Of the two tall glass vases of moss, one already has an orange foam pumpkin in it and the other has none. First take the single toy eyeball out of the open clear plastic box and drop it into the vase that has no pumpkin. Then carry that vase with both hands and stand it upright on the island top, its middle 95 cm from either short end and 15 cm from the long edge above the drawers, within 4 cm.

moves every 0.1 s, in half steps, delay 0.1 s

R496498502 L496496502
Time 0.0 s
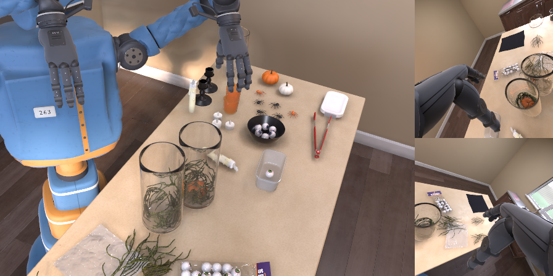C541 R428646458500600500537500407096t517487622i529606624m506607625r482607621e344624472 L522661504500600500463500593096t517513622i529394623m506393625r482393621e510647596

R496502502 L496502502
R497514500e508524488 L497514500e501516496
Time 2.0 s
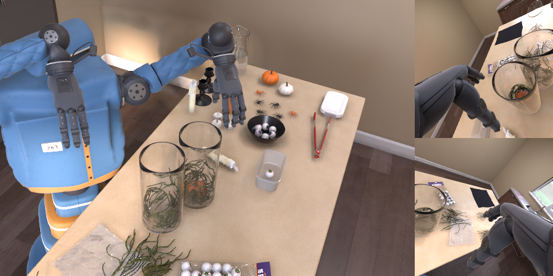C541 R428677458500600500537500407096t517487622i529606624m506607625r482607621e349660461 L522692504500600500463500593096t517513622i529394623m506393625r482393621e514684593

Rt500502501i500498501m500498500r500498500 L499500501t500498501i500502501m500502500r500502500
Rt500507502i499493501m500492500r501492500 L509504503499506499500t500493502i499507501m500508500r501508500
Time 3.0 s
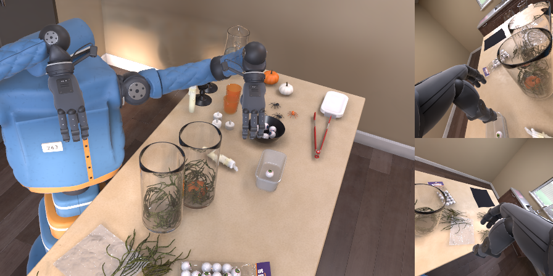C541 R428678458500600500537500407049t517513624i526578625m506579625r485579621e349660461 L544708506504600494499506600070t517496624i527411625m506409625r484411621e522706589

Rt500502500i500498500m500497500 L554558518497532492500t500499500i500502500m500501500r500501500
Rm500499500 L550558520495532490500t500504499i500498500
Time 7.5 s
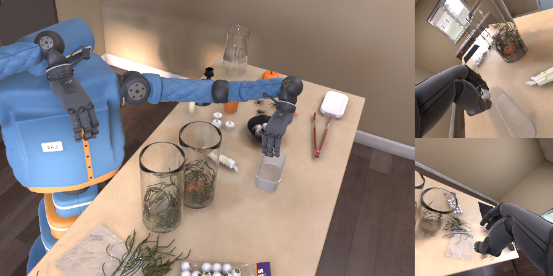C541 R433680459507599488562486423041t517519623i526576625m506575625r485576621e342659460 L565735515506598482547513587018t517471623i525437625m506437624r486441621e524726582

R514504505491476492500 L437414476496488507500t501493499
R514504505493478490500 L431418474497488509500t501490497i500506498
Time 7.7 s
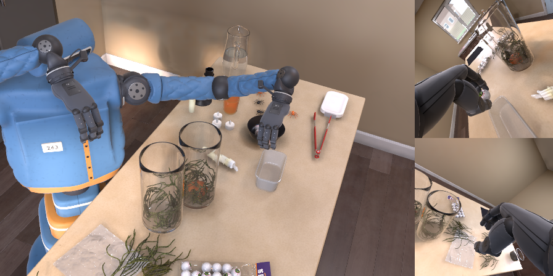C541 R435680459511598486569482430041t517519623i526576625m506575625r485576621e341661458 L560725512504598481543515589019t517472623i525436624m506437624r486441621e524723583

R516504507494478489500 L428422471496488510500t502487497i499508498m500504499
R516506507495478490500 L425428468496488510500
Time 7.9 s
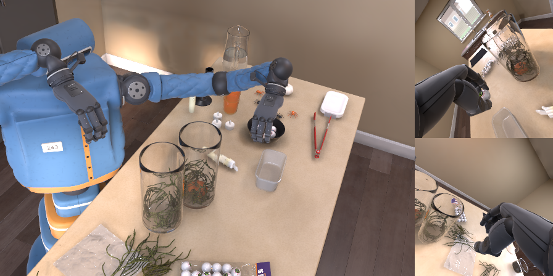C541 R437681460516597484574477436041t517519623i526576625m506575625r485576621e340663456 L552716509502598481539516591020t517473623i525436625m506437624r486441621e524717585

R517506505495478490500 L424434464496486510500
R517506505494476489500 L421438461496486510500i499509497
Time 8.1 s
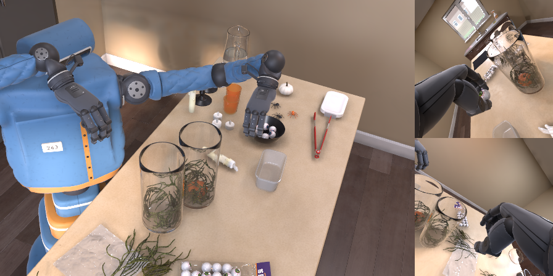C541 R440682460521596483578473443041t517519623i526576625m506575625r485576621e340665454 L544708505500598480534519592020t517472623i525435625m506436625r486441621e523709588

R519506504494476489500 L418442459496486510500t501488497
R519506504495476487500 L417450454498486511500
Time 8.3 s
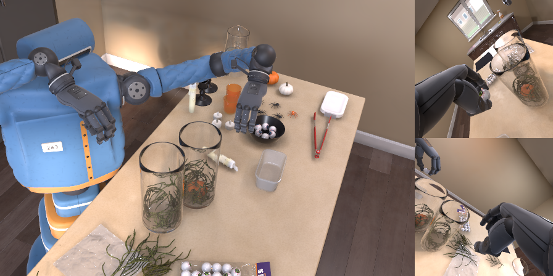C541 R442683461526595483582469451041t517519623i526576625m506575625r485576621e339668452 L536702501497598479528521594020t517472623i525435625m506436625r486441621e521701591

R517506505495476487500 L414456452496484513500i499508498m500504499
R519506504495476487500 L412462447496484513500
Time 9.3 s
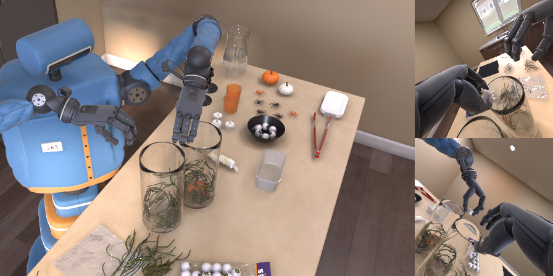C541 R456688463555584497583445495041t517519623i526576625m506575625r485576621e340688440 L489693471483596476494524597020t517473623i525435625m506436625r486441621e505664583

R507504504500486489500 L465526481500496503500e488480475
R502500504 L483512492t501491498i499507498m500503499e499494483
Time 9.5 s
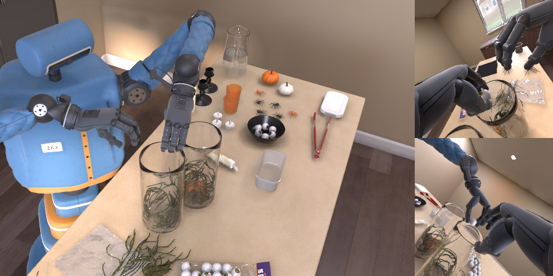C541 R458690463559581501581441502041t517519623i526576625m506575625r485576621e341692439 L483697467482595476491523597020t517473623i525435625m506436625r486441621e501660580

L493502499t501493499i500506498
R497498503500500500500
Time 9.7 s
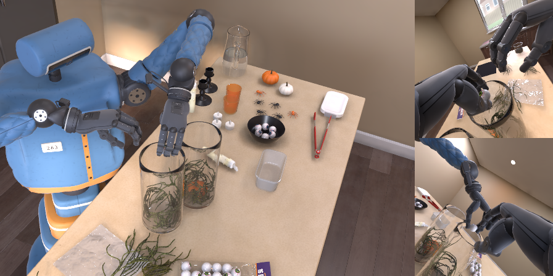C541 R458690464561579503579439505041t517519623i526576625m506575625r485576621e341694439 L481699466482595476490523597020t517473623i525435625m506436625r486441621e501659578

Lm500502499
hold
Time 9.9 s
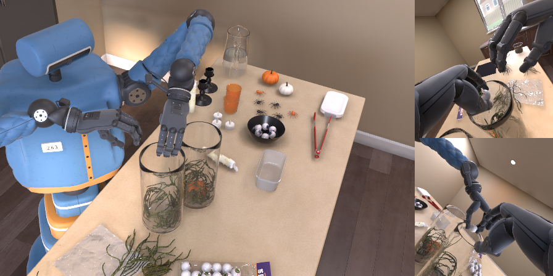C541 R458690464561579503579439505041t517519623i526576625m506575625r485576621e341694439 L481699466482595476490523597021t517474623i525436624m506437625r486441621e501659578

hold
L496496502
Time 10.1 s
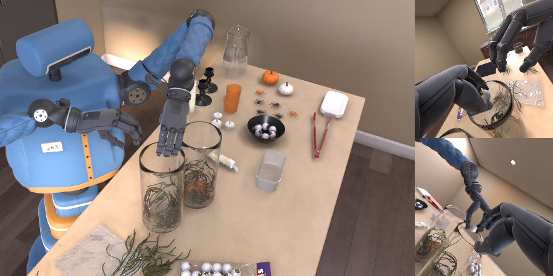C541 R458690464561579503579439505041t517519623i526576625m506575625r485576621e341694439 L481699466482595476490523597021t517474624i525436624m506437624r486441621e501659578

L494494503
hold
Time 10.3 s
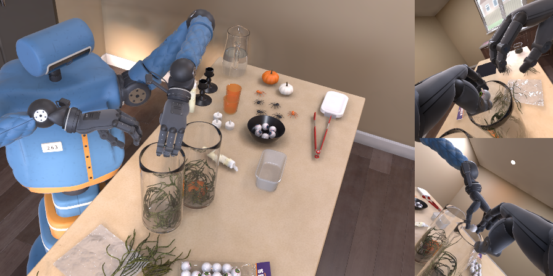C541 R459690464561579503579439505041t517519623i526576625m506575625r485576621e341694439 L481699466482595476490523597021t517474624i525436624m506437624r486441621e501659578

hold
hold
R504502501 L499490507498500496500t501493498i500504499
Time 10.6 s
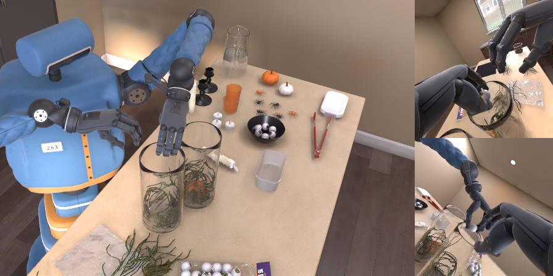C541 R458690464561579503579439505041t517519623i526576625m506575625r485576621e341694439 L481698466482595476490523597021t517474624i525436624m506437624r486441621e501659579

R510508501499500501500 L500484514497500492500t500498500i500501500m500501500
R513512504 L502486527495502487500t500501500i500499500m500499500
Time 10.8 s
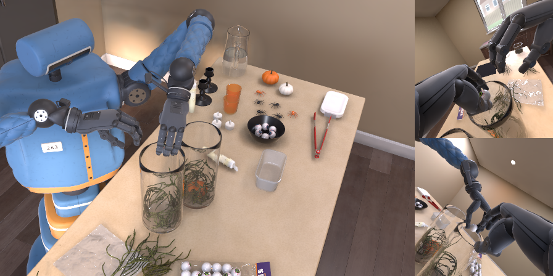C541 R459690464561579503579439505041t517519623i526576625m506575625r485576621e341694439 L481698467483595475491523597021t517474624i525435624m506436624r486441621e501659579

R513516504499500501500 L504492537492504482500t500502500i500499500m500498500r500498500
R511520502499502501500 L504500542491508475500t500502500i500498500m500498500r500497500
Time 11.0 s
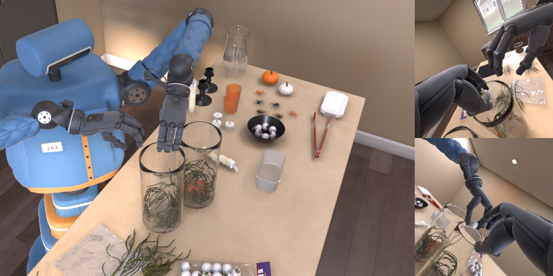C541 R461692464560580502579440505041t517519623i526576625m506575625r485576621e343695439 L482696469487596474492526596023t517475624i525435625m506436625r486441621e500659582

R510522501499502501500 L503506544491510469500t500502500i500498500m500497500r500496500
R509528503 L500514538492514468500t500505500i501494500m500493500r499493500
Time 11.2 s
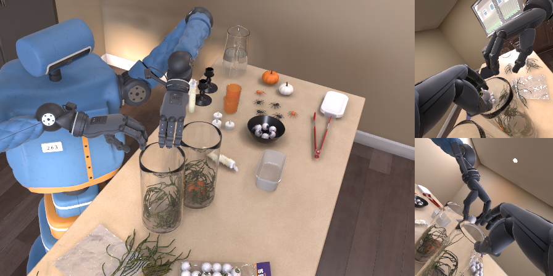C541 R462694464560580502580440505041t517519623i526576625m506575625r485576621e344695439 L483697474495595470497530595025t517476624i525434625m506435625r486439621e500661588

R506534503 L497526530495516470500t500506500i501492500m500491500r499488500
R501540501500500500500 L495544517498514479500r499488500
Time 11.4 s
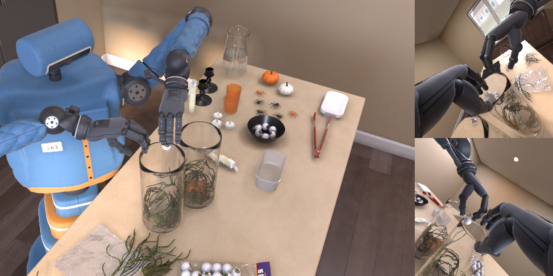C541 R464697464559580501580441505041t517519623i526576625m506575625r485576621e345697439 L484698478505594467506533594029t517477624i525432625m506432625r486436621e500663592

R500540500 L493558510500512486500m500496500e499500499
R499532501 L494558503500506492500e493488493
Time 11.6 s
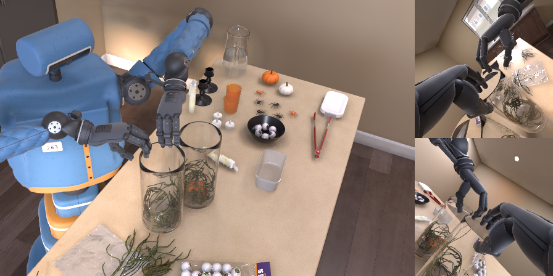C541 R464702464559580501580441505041t517519623i526576625m506575625r485576621e346699438 L484703480511593465514533593039t517481624i526426625m506426625r485428621e500665594

R497522503 L496548502501502496500e491484489
R496512502 L496534502e498490487
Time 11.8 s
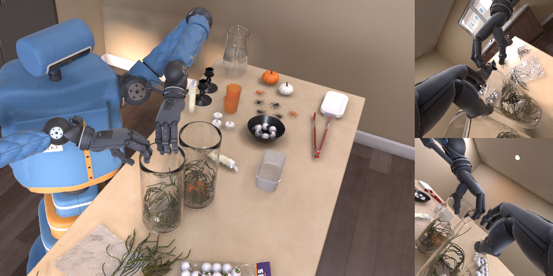C541 R465706464559581501580441505041t517519623i526576625m506575625r485576621e346702438 L484710480513593465518533593040t517482624i526425625m506425625r485425621e499664594

R496506502 L497522503e507498490
L497510503e507502493
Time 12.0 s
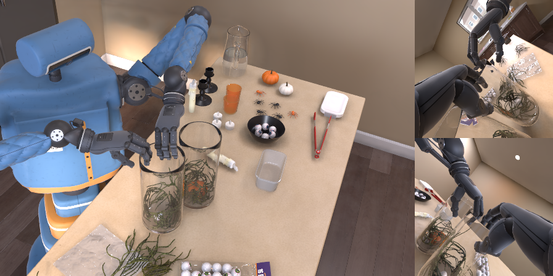C541 R465708464559580501580441505041t517519623i526576625m506575625r485576621e345703437 L483714480514593465518532593041t517482624i526425625m506425625r485424621e499663593

R497500503 Le503500494
hold
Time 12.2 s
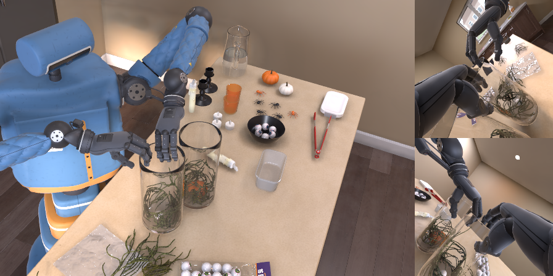C541 R465708464559580501580441505041t517519623i526576625m506575625r485576621e345703437 L483716480514593465518532593041t517482624i526425625m506425625r485424621e499663593

hold
hold
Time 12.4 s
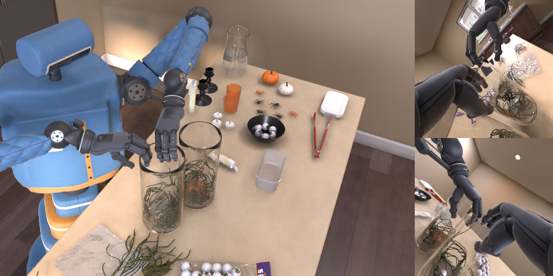C541 R465709464559580501580441505041t517519623i526576625m506575625r485576621e345704437 L483716480514593465518532593041t517482624i526425625m506425625r485424621e499663593

Rt500504500i500495500m500495500r500495500 Lt500494500i500504500m500505500r500505500
Rt500505500 Lt500493500i500505500
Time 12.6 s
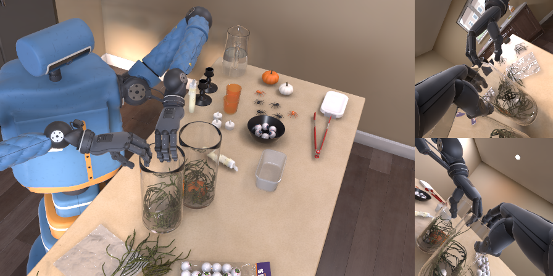C541 R465709464559581501580441505041t517519623i526576625m506575625r485576621e345704437 L483716480514593465518532593041t517482624i526425625m506425625r485424621e499663593

Ri500495500m500495500r500495500 Lm500505500r500505500
Rt500504500i500495500m500495500r500495500 Lt500495500i500505500m500505500r500505500
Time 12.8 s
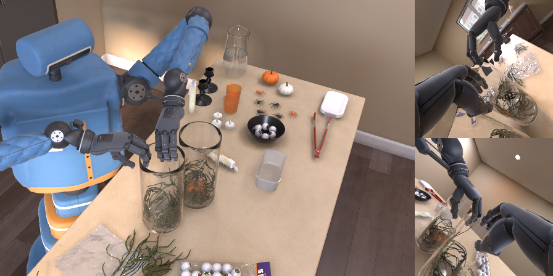C541 R465709464559581501580441505033t517522623i526571625m506571625r485572621e345704437 L483716480514593465518532593031t517477624i526429625m506429625r485429621e499663593

Rt500503500i500495500m500495500r501494500 Lt500496500i500505500m500505500r500505500
Rt500503500i500495500m500495500r500499500 Lt500496500i500499500m500505500r500505500
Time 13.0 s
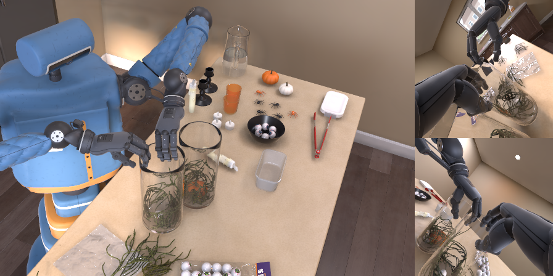C541 R465709464559580501580441505028t517524623i525569625m506569625r485570621e345703437 L483716480514593465518532593027t517474624i526431625m506432625r485431621e499663593

Rt500504500i499495500m500495500 Lt500496500i500498500m500505500r500501500
Rt500504500i500495500m500495500r500501499 Lt500496500m500505500
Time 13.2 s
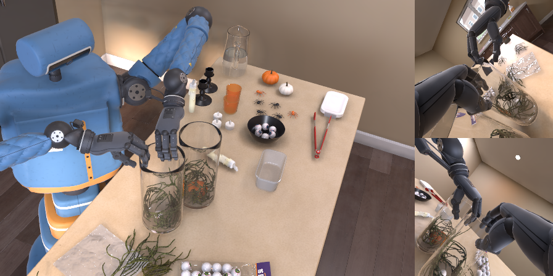C541 R465709464559580501580441505024t517525623i525566625m506565625r485570622e345703437 L483716480514593466518532593023t517472624i525431625m506435625r486433622e499663593

Rt500504500i499495500m500495500 Lt500496500m500505500
Rt500504500i499494500m500495500 Lt500495500m500505500
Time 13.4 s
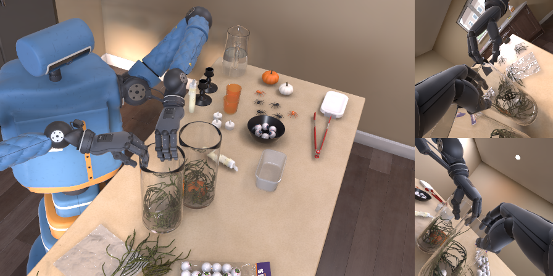C541 R465709464559581501580441505018t517528624i525563625m506562625r485571621e345703437 L483716480514593466518532593019t517470624i526430625m506438625r486432622e499663593

R497496500t500504500i500499500m500495500 Lt500495500m500505500
Rt500504500m500495500 Lt500496500m500506500
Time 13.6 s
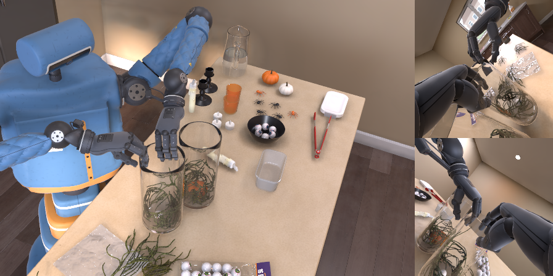C541 R465709464559581501580441505014t517530624i525561625m506559625r485571621e345703437 L483716480514593465518532593015t517467624i526430625m506441625r486432622e499663593

Rt500504500m500494500 Lt500495500m500501500
Rt500504500m500499499 Lt500496500m500500499
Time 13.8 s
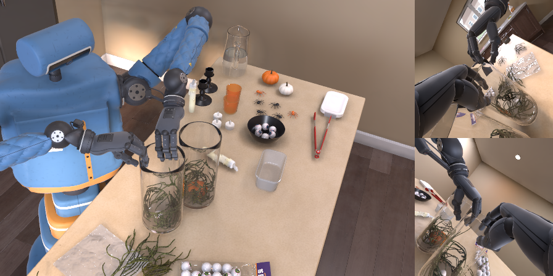C541 R465708464559581501580441505011t517533624i525562625m506558625r485570621e346703437 L483716480514593465518532593012t517465624i526430625m506442626r486432621e499663593

Rt500504500m500500499 Lt500495500
Rt500504500 Lt500495500
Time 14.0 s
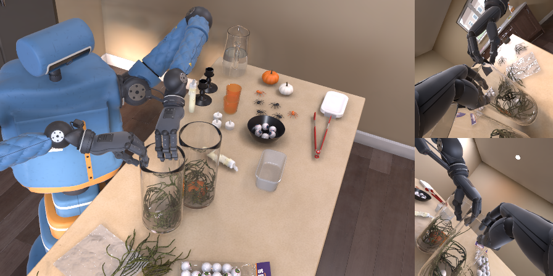C541 R465708464559581501580441505008t517535624i525562625m506557625r485570621e346703437 L483716480514593465518532593010t517462624i526430625m506441625r486432621e499663593

Rt500502500 Lt501493497i500505499m500504498r500502499
Rt501507497i499494498m500496498r500499500 Lt502484492i499511497m500507497r500504499
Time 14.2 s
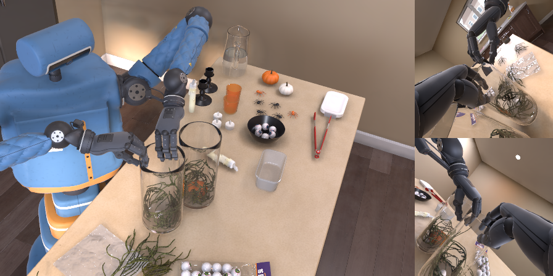C541 R465709464559581501580441505007t517536624i525562625m506558625r485571621e346703437 L483716480514593466518532593009t517460624i526430625m506441625r486432621e499663593

Rt502517493i499488496m500492497r500497500 Lt503475487i499515496m500510496r500505498
Rt503526488i499483493m500490495r500496499 Li499511497m500510496
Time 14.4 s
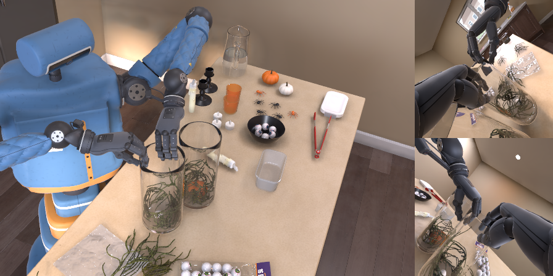C541 R465709464559581501580441505005t517538623i525560624m506558625r485570621e345703437 L483716480514593466518532593003t517459623i525436623m506442624r486432621e499663593

Rt503524489i499486495r500495499 Li500505499r500505499
Li500501500
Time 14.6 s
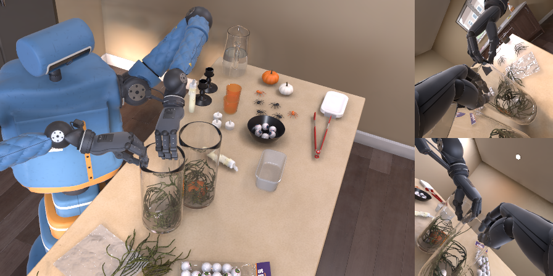C541 R465709464559581501581441505002t517539622i525558623m506556625r485569621e346703437 L483716480514593466518531593000t517459622i525441622m506443625r486433621e499663593

Rm500491496 Lt504477490
Rr500496499 Lt503483493i500498501m500508497
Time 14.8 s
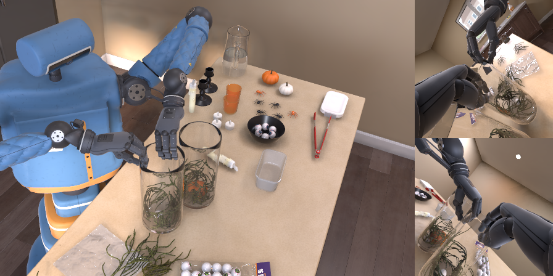C541 R465709464559581501581441505001t517539622i525558624m506556624r485569621e346703437 L483716480514593467518531593001t517458622i525440622m506443625r486433621e499663593

Lt503480491i500500501m500509496
Lt504477489i500503499m500510495r500505498
